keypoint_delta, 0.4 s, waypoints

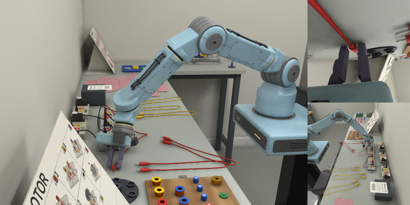R -100 495 844, -12 83 -55, 98 1 -19, 18. Base. Camera 511, 1 33 94, 100 -2 0

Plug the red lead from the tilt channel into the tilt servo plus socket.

R500500500517500497483500503 B500500500
